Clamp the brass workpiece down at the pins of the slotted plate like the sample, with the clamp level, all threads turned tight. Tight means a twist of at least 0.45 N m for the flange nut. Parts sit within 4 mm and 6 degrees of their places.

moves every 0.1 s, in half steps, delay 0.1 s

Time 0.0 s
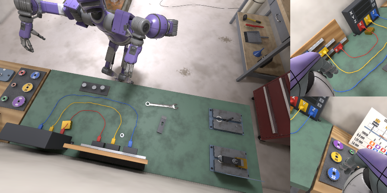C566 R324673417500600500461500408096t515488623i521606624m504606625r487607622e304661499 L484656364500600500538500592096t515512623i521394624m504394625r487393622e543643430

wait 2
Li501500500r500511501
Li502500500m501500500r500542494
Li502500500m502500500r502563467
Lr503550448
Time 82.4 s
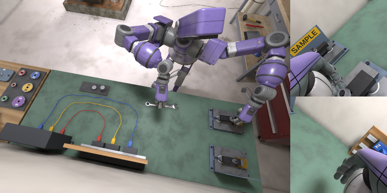C566 R530682322500600500489500401048t515515624i524578626m506578625r490540566e475631396 L647697300500600500555500584011t515467624i524440625m506442625r490457556e684637388

L496502500500610498500
L496502500500616498500t501482494i498511496
L496502502502618500500t501483494i498511496m500507497
L498502502502618498500t502485495i498510497
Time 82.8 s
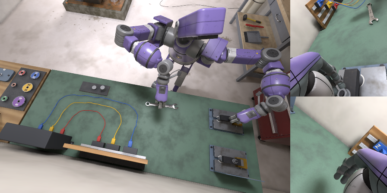C566 R530682322500600500489500401048t515515624i524578626m506578625r490540566e475631396 L646697300500600499598500521011t514467624i524440625m506442625r490457556e684651371

L498502502502612498500i498509497m500506498
L500500502500576498500t503486495
L500500502500536498500i498508497m500505498
L502500502500514496500t501486496m500504498
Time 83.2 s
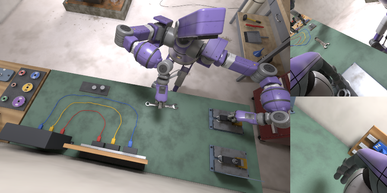C566 R530682322500600500489500401048t515515624i524578626m506578625r490540566e475631396 L645697300499600500590501456011t514468624i524440625m506443625r490457556e678657357

L502500502502510498500
L502502502502510498500t502484495i498509497m500505498
L502502502500510498500
L502500502500510498500
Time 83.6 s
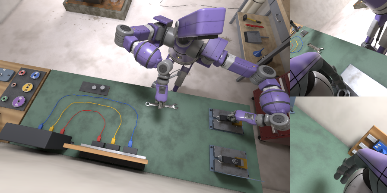C566 R530682322500600500489500401048t515515624i524578626m506578625r490540566e475631396 L645697300500600500587500450011t514468624i524440625m505442625r490457556e677658355

L502500502500510498500
L502502502500510498500
L502502502500510498500
L502500502500510498500
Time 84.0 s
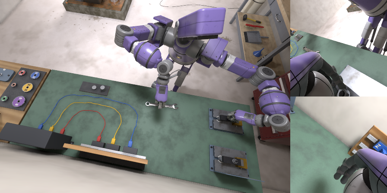C566 R530682322500600500489500401048t515515624i524578626m506578625r490540566e475631396 L645697300500600500583500444011t514468624i523440625m505442625r490457556e676659353

L502500500500510498500
L502502502500510500500
L502502502500510500500
L502502502500510498500
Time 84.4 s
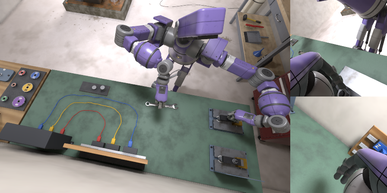C566 R530682322500600500489500401048t515515624i524578626m506578625r490540566e475631396 L645697301499600500578500438011t514468624i523440625m505442625r490457556e675659352

L502500500500512498500t502485496m501504498
L502500500502510498500
L502500502500510498500
L502500502500510498500t502488496i499508497
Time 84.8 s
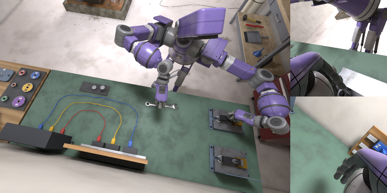C566 R530682322500600500489500401048t515515624i524578626m506578625r490540566e475631396 L645697301500600500573500432012t514467624i523440625m506441625r490457556e674660350

L502500502500510498500
L502502502500510500500m500504498e498502496
L504502502500510500500e498500496
L506502504500510498500t503484495i498509497m500505498e500498500
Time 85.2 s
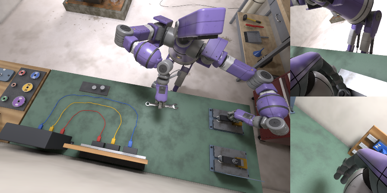C566 R530682322500600500489500401048t515515624i524578626m506578625r490540566e475631396 L645697301499600500567500426012t514468624i524441625m506442625r490457556e674661349

L504500502500510498500t504482494i498510496m500507497
L502500500500512498500t505480493i498511496m500508497
Re500502500 L502502500500512498500e502498504
L500502502500512498500i497512496
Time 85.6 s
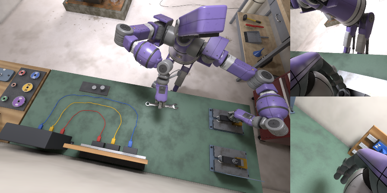C566 R530682322500600500489500401048t515515624i524578626m506578625r490540566e475630395 L645698301500600500561500421010t513467624i524440625m506444624r490457556e673658348

Re502500502 L500500502502512498500t505482494m500504499e504502504
L502500500502512500500
Re502498502 L502500500502512500500t504483494i498511496m500503499e504502502
Re502502504 L502502500502514500500t504484495i499510496m500502499e504512506
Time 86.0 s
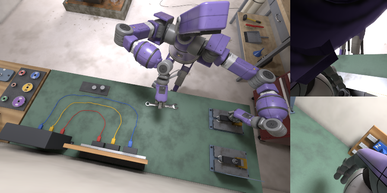C566 R530682322500600500489500401048t515515624i524578626m506578625r490540566e475628395 L645697301500600500554500416010t514467624i523440626m506444624r490457556e672655347

Re502526504 L502500502500514498500t503486496i499509497m500501500e488450499
L502498500500516498500t503484495i499509497
L504498500500516500500t503481494i498510497
Re506504506 L504500502500516500500i498511496m500501500e484434501
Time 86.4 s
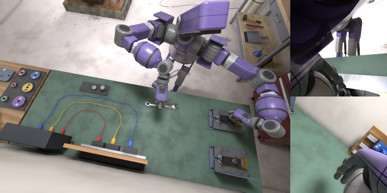C566 R530682322500600500489500401048t515515624i524578626m506578625r490540566e474630395 L645698301500600500548500412011t515468624i524440625m506445624r490457556e671653346

Re504506506 L502500502500514500500t502484495e482440499
Re507506508 L500502502500514498500t502486496i498510496e480442497
L500502502500520498500t502487496i498509497m500501500
Re507504508 L500500502498522498500t503488496e478438499
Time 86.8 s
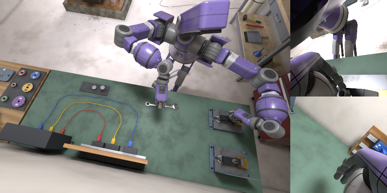C566 R530682322500600500489500401048t515515624i524578626m506578625r490540566e474631395 L645698301500600501540501408011t515467624i524440625m506444624r490457556e670650345

Re507506508 L502500502498516500500i498510496e480442501
L502500502500516500500m500500501
L502500502500536500500t502485496
Re509476507 L500502502500556500500t503482494i499512496m500502499e472468476
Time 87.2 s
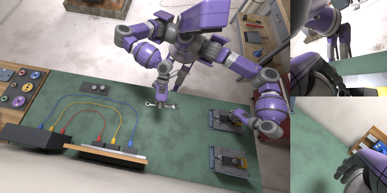C566 R530682322500600500489500401048t515515624i524578626m506578625r490540566e474630395 L645697301500600500530500405011t515468624i523440625m506444625r490457556e669647344

L500502502500552500500
L502500502498536500500t502483495i498511496m500501500
Re502532506 L502500502498518500500e474462506
Re502536506 Lt503484495m500501500e472466504
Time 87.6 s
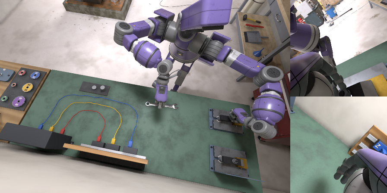C566 R530682322500600500489500401048t515515624i524578626m506578625r490540566e474629395 L645698301500600500499500400010t514468624i524440625m506444624r490457556e667642342

Re507520510 Lt503486496i498510497e474472506
Re511504511 Lt503487496i499509497m500500501e474472506
Re511504511 Le474472506
Re511504511 Le474472506
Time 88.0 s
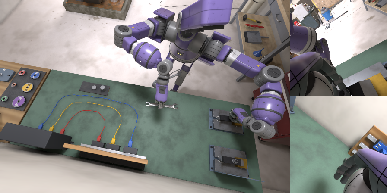C566 R530682322500600500489500401048t515515624i524578626m506578625r490540566e474631394 L645697301500600500498500400011t514468624i524440625m506444625r490457556e667641342

L500500500t503489497i498508497
Lt501495499i499504499
Lt500501500i500499500
Lt500501500i500499500m500499500
Lt500501500i500498500m500497500
Lt500502500i500498500m500497500
Lt500504500i500496500m500494500
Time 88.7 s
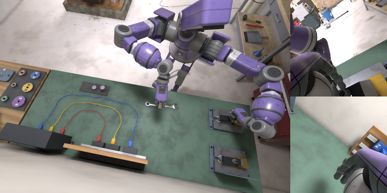C566 R530682322500600500489500401048t515515624i524578626m506578625r490540566e474631394 L645697301500600500498500400015t514470625i524438626m506442625r490457556e667641342

Lt501507500i500494500m500487500r500502505
Lt501504500r500503506
Lm500494501r500502507
Lm500500501r500501505
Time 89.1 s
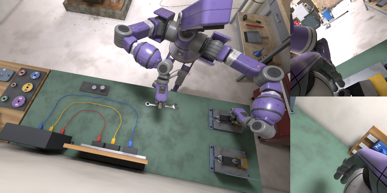C566 R530682322500600500489500401048t515515624i524578626m506578625r490540566e474631394 L645697301500600500498500400029t515475625i524432626m506430625r490460561e667641342

Lt500505500i500494500m500496501r500500504
Lt500508500i500491500m500492500
hold
hold
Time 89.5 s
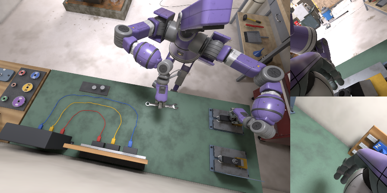C566 R530682322500600500489500401048t515515624i524578626m506578625r490540566e474631394 L645697301500600500498500400041t515481625i524425626m506425626r490460566e667641342

hold
hold
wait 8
L492496497500492500500
R498500500 L482494493500484500500
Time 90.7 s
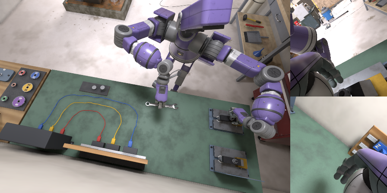C566 R530682322500600500489500401048t515515624i524578626m506578625r490540566e474631394 L645697301500600500499500400046t515483625i524423626m506422626r490460566e666641342

R486494503 L473492490500478500500
R470488508 L469492490500474500500e491502491
R449476515 L467490490500472500500e491506491
R429470521 L469490490500472500500e493508492
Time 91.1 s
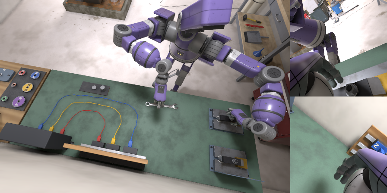C566 R524679323500600500489500401048t515515624i524578626m506578625r490540566e470630399 L638695299500600500518500402046t515483625i524423626m506422626r490460566e664641340

R413464524 L467488488500474500500e493506492
R407458524 L465488490500472500500e496506494
R406458526 L459490493500458500500e504512502
R406462526 L450488497500442502500e515522511
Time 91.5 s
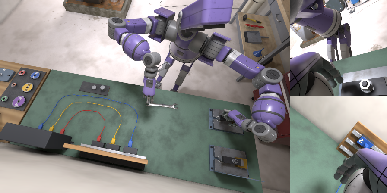C566 R508672328500600500489500401048t515515624i524578626m506578625r490540566e461629412 L632693297501600500535500406046t515483625i524423626m506422626r490460566e663642339

R404456526 L440484498498426502500e523528519
R404458526 L430482501500414500500
R410460526 L424480503500408500500
R423466521 L424482507500410502500
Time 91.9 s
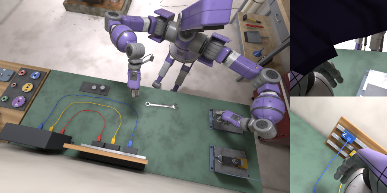C566 R488664333500600500490500401048t515515624i524578626m506578625r490540566e456631424 L619690297501600500579499438046t515483625i524423626m506422626r490460566e669647343

R441476516 L425488511498408502500
R463484510 L423492515498408502500
R480492505 L421494523498408502500
L422498527500408502500
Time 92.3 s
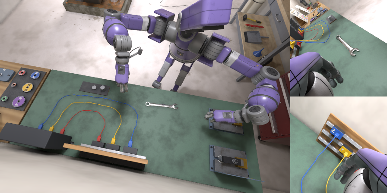C566 R478659336500600500490500401048t515515624i524578626m506578625r490540566e455631428 L603688299501600500600499499046t515483625i524423626m506422626r490460566e675652351

L426500529500414502500
L428502529498418500500
L428502531498418500500
L428502531500416502500
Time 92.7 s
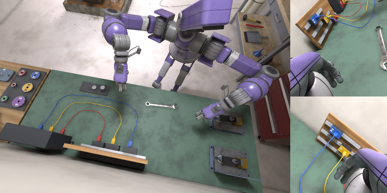C566 R477659336500600500489500401048t515515624i524578626m506578625r490540566e455631428 L588688305502600500582499557046t515483625i524423626m506422626r490460566e673651349

L430502531500416502500
L428502529498414502500
L424500529498412502500
L422500531498410502500
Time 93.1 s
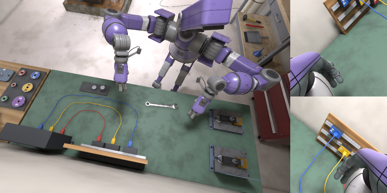C566 R477659336500600500489500401048t515515624i524578626m506578625r490540566e455631428 L572688312500600500529500596046t515483625i524423626m506422626r490460566e655640332

L422502531500408502500e319438430
L420502531500408500500e313438456
Re500496502 L420502533500408500500e313428486
L422502535500410500500e326432511
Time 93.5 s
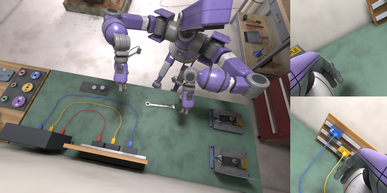C566 R477659336500600500489500401048t515515624i524578626m506578625r490540566e455631428 L557689317500600500473500596046t515483625i524423626m506422626r490460566e618627322

L422498533498408500500e338432535
L422502531500410500500e351450548
L426502529500414500500e373472548
L434500526500424500500e400498537
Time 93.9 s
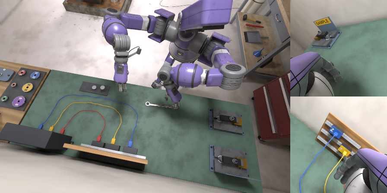C566 R477659336500600500489500401048t515515624i524578626m506578625r490540566e455631428 L542689324500600500420500561046t515483625i524423626m506422626r490460566e587617330

L453502521500446500500
L477500510500474502500
hold
hold
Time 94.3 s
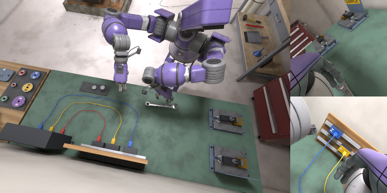C566 R477659336500600500489500401048t515515624i524578626m506578625r490540566e455630429 L534689327500600500405500532046t515483625i524423626m506422626r490460566e579619333

hold
L500500500 B500501502
B500505507
B501510514
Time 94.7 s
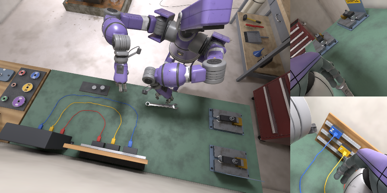C566 R478659336500600500490500401048t515515624i524578626m506578625r490540566e456630427 L534689327500600500405500532046t515483625i524423626m506422626r490460566e580619333

B501516522
B501522530
B501527537
B501530543
